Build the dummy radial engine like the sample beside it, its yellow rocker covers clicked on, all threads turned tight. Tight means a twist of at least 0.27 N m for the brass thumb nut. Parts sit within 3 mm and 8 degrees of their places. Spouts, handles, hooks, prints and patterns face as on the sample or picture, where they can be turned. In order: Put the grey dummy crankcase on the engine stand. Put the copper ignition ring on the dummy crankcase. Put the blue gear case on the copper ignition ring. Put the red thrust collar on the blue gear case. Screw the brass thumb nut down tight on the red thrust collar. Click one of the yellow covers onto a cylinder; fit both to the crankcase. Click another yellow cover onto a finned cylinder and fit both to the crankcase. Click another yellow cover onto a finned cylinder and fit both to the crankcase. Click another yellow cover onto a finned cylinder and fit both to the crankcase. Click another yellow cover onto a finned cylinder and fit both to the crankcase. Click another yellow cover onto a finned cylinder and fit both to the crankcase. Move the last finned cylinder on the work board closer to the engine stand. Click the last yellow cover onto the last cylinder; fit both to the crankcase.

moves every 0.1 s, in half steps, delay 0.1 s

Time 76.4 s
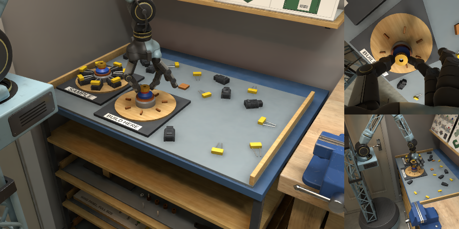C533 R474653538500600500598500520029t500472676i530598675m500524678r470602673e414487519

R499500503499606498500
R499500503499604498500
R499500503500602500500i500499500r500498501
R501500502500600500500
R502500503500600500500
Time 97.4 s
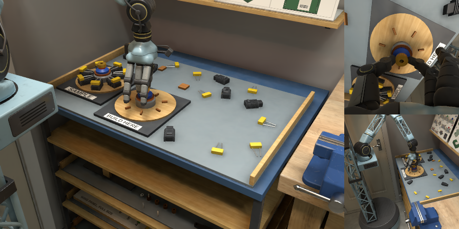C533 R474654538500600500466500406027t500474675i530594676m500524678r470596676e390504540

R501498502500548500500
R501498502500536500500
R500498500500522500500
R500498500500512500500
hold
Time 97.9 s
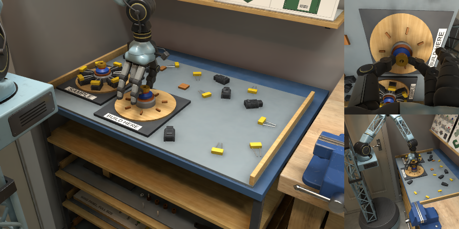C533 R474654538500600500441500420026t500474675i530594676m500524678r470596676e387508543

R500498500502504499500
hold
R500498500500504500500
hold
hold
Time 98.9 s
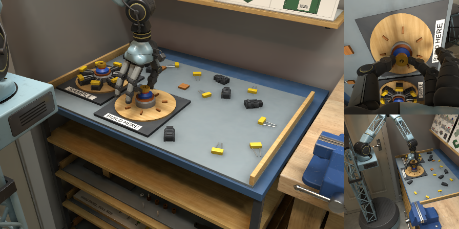C533 R474654538500600500422500437026t500474675i530594676m500524678r470596676e385511545

R500498500500522500500
R500498500500512500500
R500498500502508499500
hold
hold
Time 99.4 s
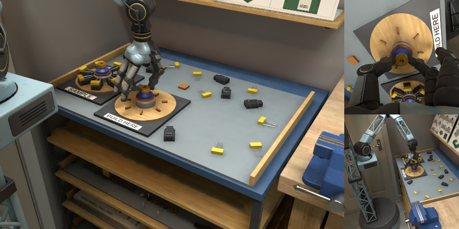C533 R474654538500600500414500448026t500474675i530594676m500524678r470596676e384511546

R500498500500508500500
R500498500500510500500
hold
hold
R502498499
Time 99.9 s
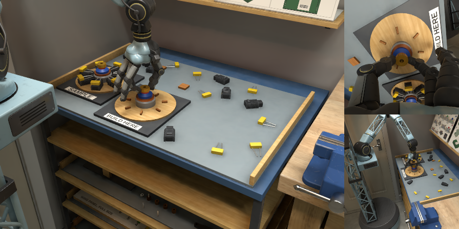C533 R474654538500600500413500450026t500474675i530594676m500524678r470596676e384512546

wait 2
Rt500513495m500478492
Rt500499500m500499500
Rm500501500
hold
Rt500499500
Rm500500499
Rt500495500i500502499m500504500r500502499
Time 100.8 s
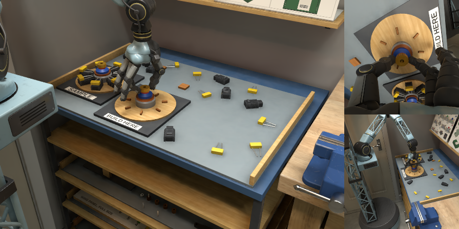C533 R474653538500600500412500452032t500472675i530594676m500527678r470596676e384512546

Rt500494500i500515492m500505500r500515492
Ri500520489r500517490
Rt500497500i500520488m500502500r500516490
Rt500499500i500517488r500512491
Ri500511491r500512490
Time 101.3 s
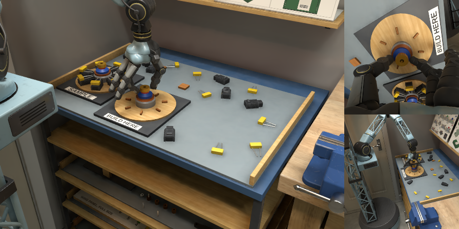C533 R474653538500600500412500452042t500466675i530617664m500531678r470614665e384512546

Ri500508494r500510492
hold
hold
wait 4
R500492500t500498500m500502500
R500484500
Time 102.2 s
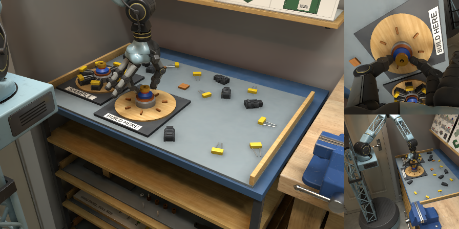C533 R474653538500600500412500452042t500466675i530624657m500531678r470625657e384511546

R500474500
R502468499
R503470498500498500500e490488492
R508478498500492500500
R521488497500478500500
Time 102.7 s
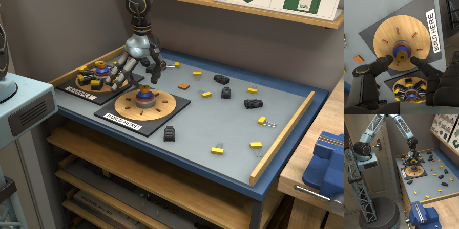C533 R474647538500600500413500451045t500465676i530624657m500533678r470625657e382508543

R535496493500464500500
R553500487500448500500
R564500486500436500500
R570500482500428500500e578492486
R573498482500426500500
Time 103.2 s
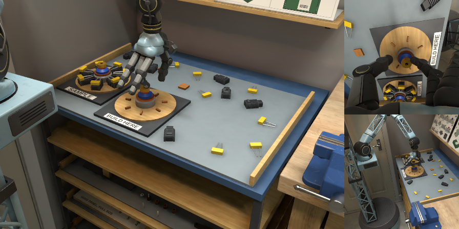C533 R486646535500600500441500420045t500465676i530624657m500533678r470625657e397505541

R573498482500426500500
R573498482500426500500
R573500482500426500500
R573500482502426499500e575496474
R574502484502426499500
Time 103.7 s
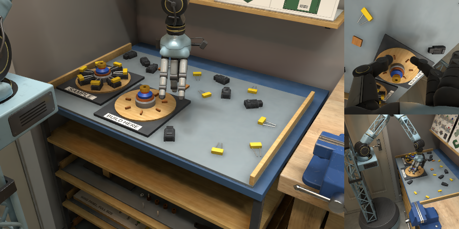C533 R505646531500600499504499400045t500465676i530624657m500533678r470625657e417503535

R573504482502426499500
R573510482500426500500
R571512483500426500500
R571516483500426500500
R571516483502426499500e572514469
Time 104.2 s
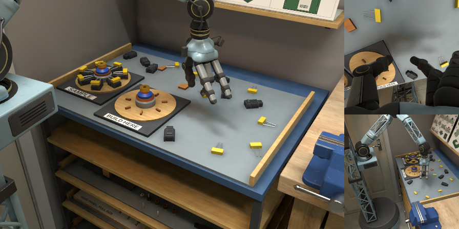C533 R524648526500600499565500424045t500465676i530624657m500533678r470625657e437505527

R572518481502426499500e571518467
R571518483502426499500e570520465
R573516482502426499500
R573516482502426499500
R572518481500426500500
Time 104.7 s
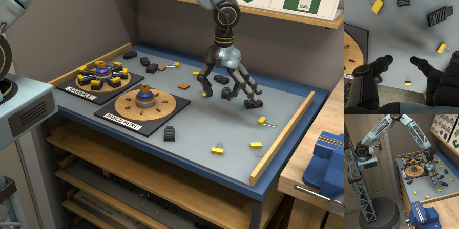C533 R543652522500600500598500481045t500465676i530624657m500533678r470625657e455510517

R571518483500426500500
R574516484502426499500
R573516482502426499500
R572518481502426499500e558534461
R570518484502426499500
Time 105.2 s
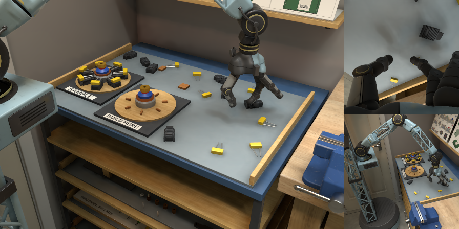C533 R561657517499600500589501546045t500465676i530624657m500533678r470625657e472518507

R564516486502434499500
R555512486501446497500
R538508489501464497500
R520504495502478499500
R508502498500490500500
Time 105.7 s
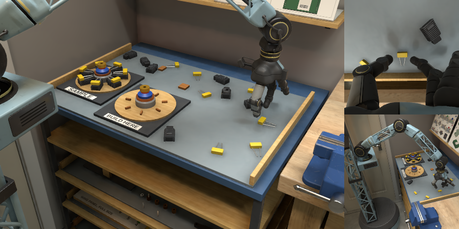C533 R575660514500600500558500582045t500465676i530624657m500533678r470625657e481525499

hold
hold
hold
hold
R500514500
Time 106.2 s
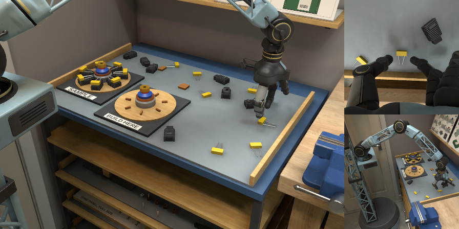C533 R576661513500600500555500583045t500465676i530624657m500533678r470625657e482525499

R498530501
R498540501
R500536500
R499528498
R500518500
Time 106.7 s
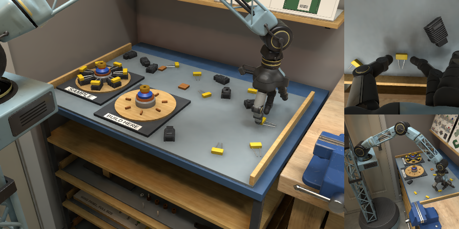C533 R576668513500600500555501583045t500465676i530624657m500533678r470625657e484530500

R500510500
hold
hold
hold
R498502501
hold
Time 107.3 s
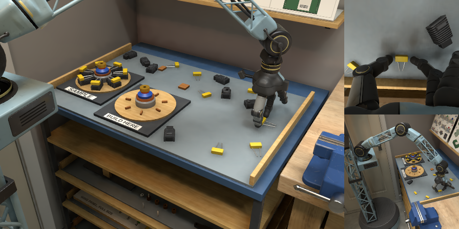C533 R576670513500600500555500583045t500465676i530624657m500533678r470625657e484531500

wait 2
Rt500503500m500497500
Rt500504500m500495500
hold
Rt500504500m500495500
Rt500504500m500495500
Rt500504500m500495500
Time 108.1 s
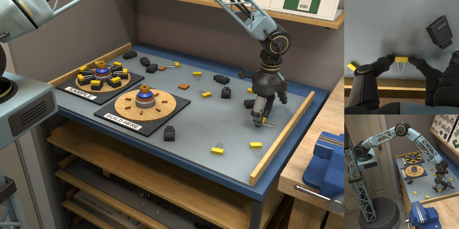C533 R575670514500600500555500583036t500469675i530624657m500529678r470625657e484531500

Rt500504500m500495500
R499500498t500501500m500497499
Rt500503499i500497502m500492497r500498502
Rt500506498i500493506m500488496r500494505
R500494500t500507498i500493506r500491508
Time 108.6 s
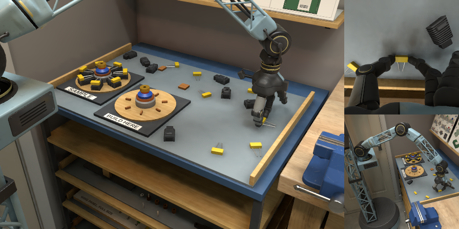C533 R575670513500600500555500583032t500471676i530622659m500526678r470624658e484531500

R500486500t500508498i500492506m500489497r500492507
R500470500i500492506r500492506
R500452500500498500500i500492506r500492506
R497434506500492500500i500492505r500494504
R492426514500482500500i500492505
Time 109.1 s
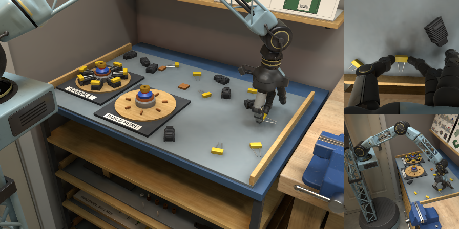C533 R575663513500600500554500584031t500471676i530611668m500525678r470609669e482525499

R485430525500468500500i500493504r500499500e474456499
R477446537500450500500i500492504r500497502e475462501
R470466548500436500500i500493504r500495503e479472501
R467484554500428500500
R466494557500424500500i500495502
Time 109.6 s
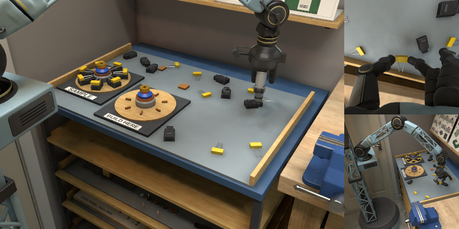C533 R570649522500600500517500599031t500471676i530600674m500525678r470605672e476516498

R466498557500424500500
R465498558500424500500r500498501
R464500556501424502500
R465500558501424502500
R466500557500424500500i500499501r500498501
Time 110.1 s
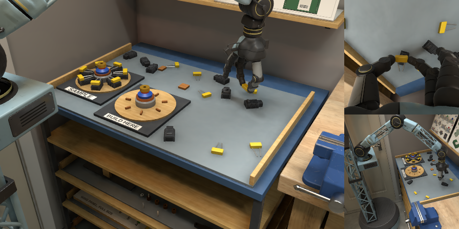C533 R561649537500600500450500587031t500471676i530595676m500525678r470602673e475514497

R465500558500424500500e493498509
R463500559500424500500
R465500555500428500500
R472500547500436500500r500498501
R479498536501450502500
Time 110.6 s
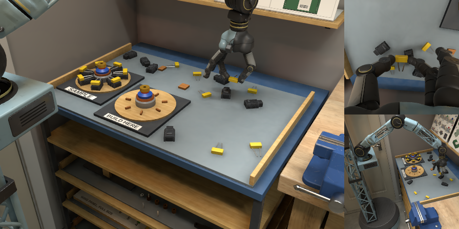C533 R553649551500600500407500537031t500471676i530595677m500525678r470601674e474514499

R485498525503466501500
R491500512502482499500
hold
hold
hold
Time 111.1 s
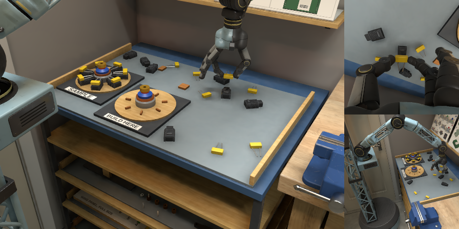C533 R550649556500600500401500516031t500471676i530595677m500525678r470599675e474514499

R500500500
hold
hold
R498514501
R497530499
R497546499
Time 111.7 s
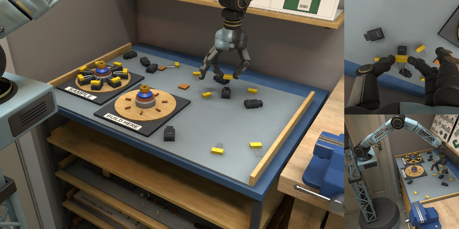C533 R550652556500600500401500517031t500471676i530595677m500525678r470599675e475515499

R497552499
R497548499
R498538501
R500524500
R500514500
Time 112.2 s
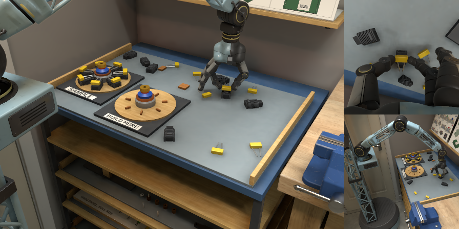C533 R549663556500600500401500517031t500471676i530595677m500525678r470599675e477521501

R500510500
R500508500
R500506500
hold
R500502500
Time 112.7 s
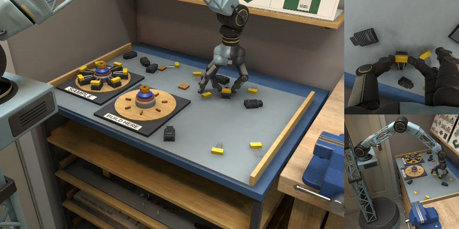C533 R549664556500600500401500517031t500471676i530595677m500525678r470599675e478522501

hold
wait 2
Rt500515495i500504498m500479493r500501499
Rt500524490i500505497m500465485r500502498
R498504501t500529488i500503498m500459480r500501499
R498506501i500499500m500458480r500497501
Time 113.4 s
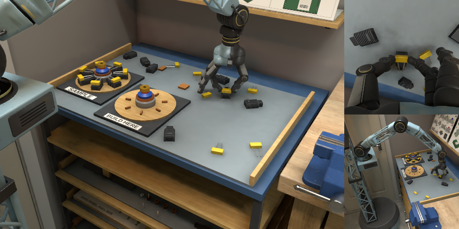C533 R550665556500600500401500517029t500472675i530598675m500525677r470600674e478522501

R499508498t500528488r500496502
R499514498i500497501r500496502
R500520500i500498501r500497501
R498524501
R497524499t500527489m500457479
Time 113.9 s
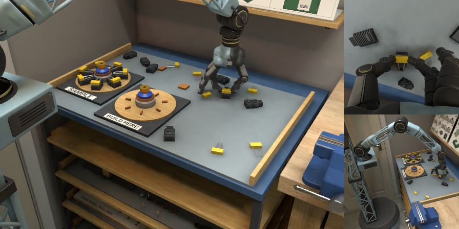C533 R550665556501600501401501517029t500473674i530595676m500525677r470595676e479523502

R497526499
hold
R497526499
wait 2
R497518499t500523492i500499500m500463484
R497506499t500520493m500467486
R497486499t500518494m500470488
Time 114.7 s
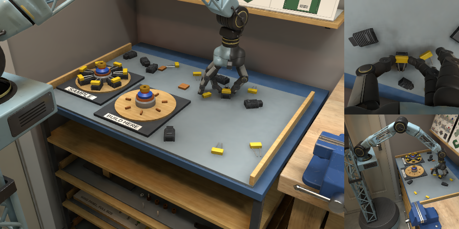C533 R550665556501600501401501517029t500473675i530594676m500525677r470595676e478523501

R491462496498500501500t500517495m500473490
R478434490t500516495m500474491e471446490
R460420479t500515495m500476491e459426482
R440426468m500477491e450414474
R422440458t500515495e447412469
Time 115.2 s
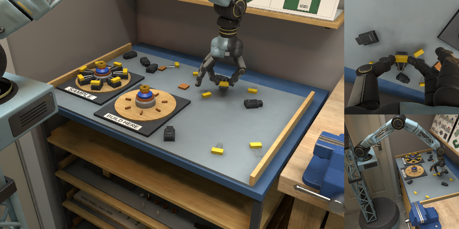C533 R544652553500600500401500517030t500472675i530594676m500525678r470595676e470508497

R410460451m500478492e444418468
R402476449t500514496
R398490446499498503500
R401496447
R401500447
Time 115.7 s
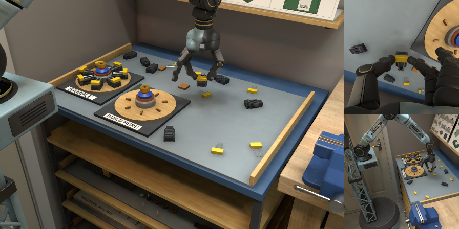C533 R520645541501600501401500516030t500472675i530594676m500525678r470595676e457490489

R401500447
R400500448498498501500
R401498447
R402500449
R402500449e450464483
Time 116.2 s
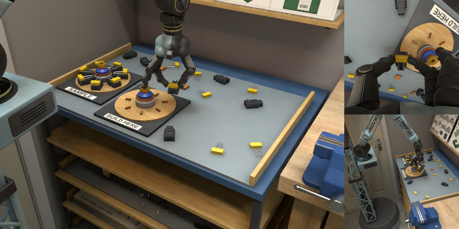C533 R494645527501600500401501515030t500472675i530594676m500525678r470595676e444479483

R406500451e451468485
R413500454e456472484
R432504464498498501500m500479492
R452508475
R476514486
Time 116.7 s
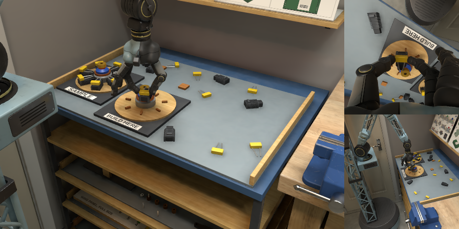C533 R473645516501600500401501514030t500472675i530594676m500525678r470595676e434473481

R490518494
R499516498
R500512500
hold
hold
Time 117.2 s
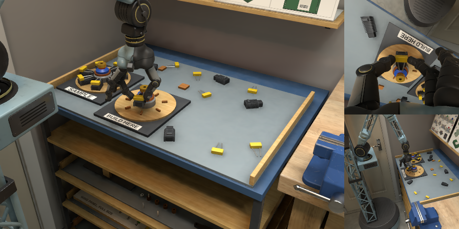C533 R470649515500600500401500514030t500472675i530594676m500525678r470595676e436474483

hold
hold
hold
R500518500
R500536500
R502548499500498500500
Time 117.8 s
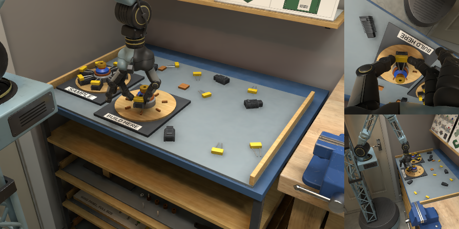C533 R470652515500600500401500514030t500472675i530594676m500525678r470595676e439476485

R502544499
R500530500
R499518503
R499512503
R500508500
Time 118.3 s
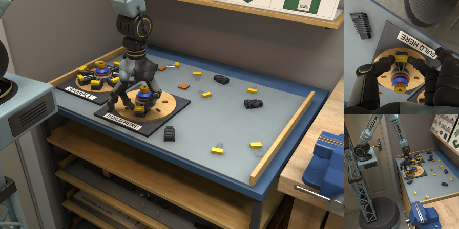C533 R471660515500600499401500514030t500472675i530594676m500525678r470595676e444481490

R500506500
R500506500
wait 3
Rt500507498m500489497
R500502500t500499500m500499500
Rm500501500
Rt500499500
R501500502t500499500
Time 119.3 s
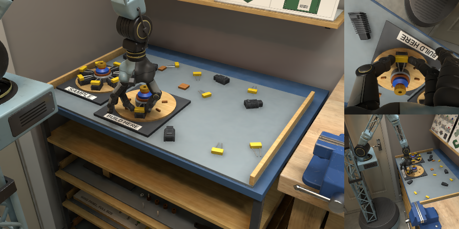C533 R471661515500600500401500513033t500471675i530594676m500527678r470595676e444482490

R498498501t500499500i500502499m500501500r500502499
R498492501t500495500i500504498m500505500r500504498
R500484500t500497500m500503500
R500476500t500495500i500509496m500505500r500509496
R502472499i500517491r500514492
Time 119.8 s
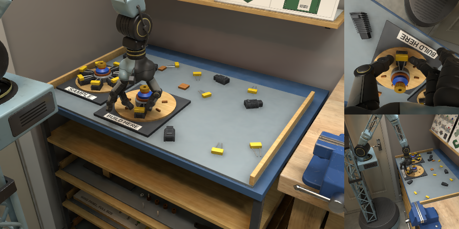C533 R471658515500600500401500513041t500467676i530599674m500531678r470599674e442480488

R505476497i500516490r500516490
R512482493i500515490r500516490
R527490479501502502500i500512491r500512492
R546496468501504502500i500510493r500509493
R569500452500506500500i500506495r500505496e535506468
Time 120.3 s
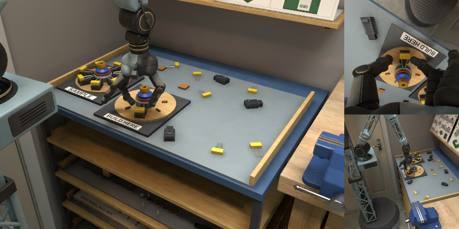C533 R476654512500600500401500515046t500464676i530621660m500533678r470620661e444478482

R582502442500506500500i500503497e540510465
R589502438500506500500r500505496
R594504435500506500500i500505496r500502498
R596508434499508498500i500505496
R592512436499508498500r500501499
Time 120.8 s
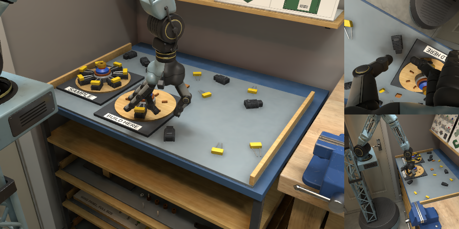C533 R499655496499600500402499520046t500464676i530622659m500533678r470623659e455481471

R592514436499506498500
R591516434500506500500
R594516435502508499500
R591516437499508498500e545532466
R580514443499506498500e539530475
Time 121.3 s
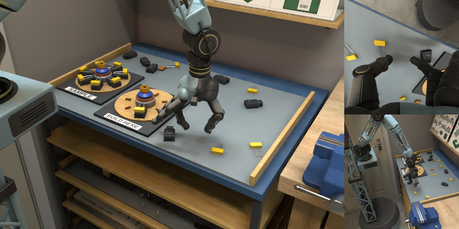C533 R522659479499600500404499526046t500464676i530625657m500533678r470623658e469489459

R568512453499504498500e531526477
R548508467e522518482
R528504481501502497500
R510500494
hold
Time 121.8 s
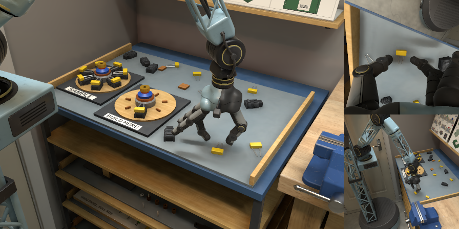C533 R533661471500600500404500529046t500464676i530625657m500533678r470623658e474493454

hold
hold
hold
R500516500
R499532498
R499540498500502500500
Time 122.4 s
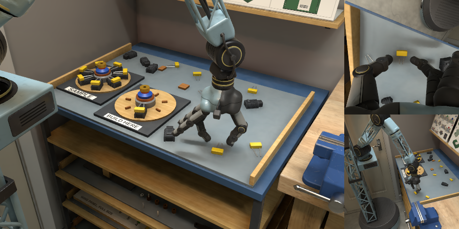C533 R533664471500600500404500529046t500464676i530625657m500533678r470623658e476495455

R500536500500502500500
R498528501
R500518500
R500510500
hold
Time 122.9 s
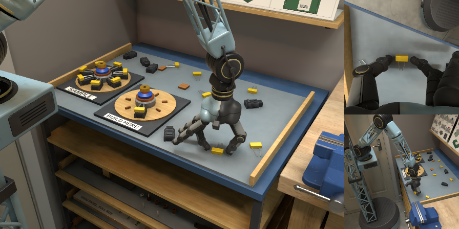C533 R533670471500600500404500530046t500464676i530625657m500533678r470623658e479499456

hold
R498500501
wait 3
Rt500503500m500497500r500501499
Rt500504500m500495500
Rt500504500
Rt500504500m500495500r500502498
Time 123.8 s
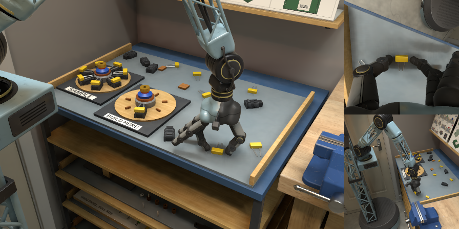C533 R533670471500600500404500530040t500467676i530625657m500530678r470623659e479500456

Rt500504500m500495500
Rt500504500m500495500
Rt500504500m500495500
Rt500501500m500497499
Rt500504499i500498502m500493498r500500499
Rt500507498i500493506m500488496r500496504
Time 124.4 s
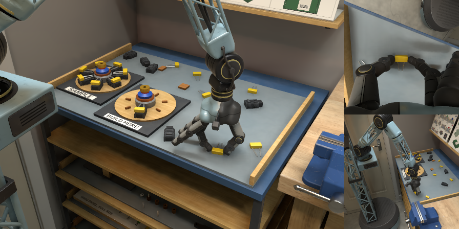C533 R533670471500600500404500530033t500470676i530625657m500526678r470622659e479499456

R500496500i500492507r500492506
R499488498t500508498i500492507m500488496r500492506
R497472499i500492506r500492506
R492456502500498500500i500492506r500492505
R480440509500496500500i500493505m500489497r500493504
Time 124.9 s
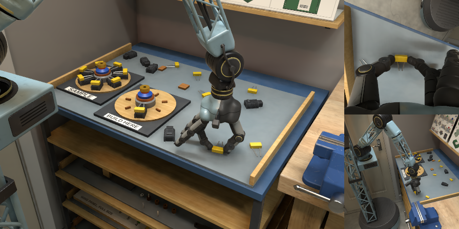C533 R533666471500600500404500530031t500471676i530614666m500524678r470611668e476496455

R460428519500492500500i500494504
R437430528500488500500i500497502r500494503e432438510
R417442537498482501500i500498501r500493504
R404462543498480501500i500498501r500493504
R401480545499480503500
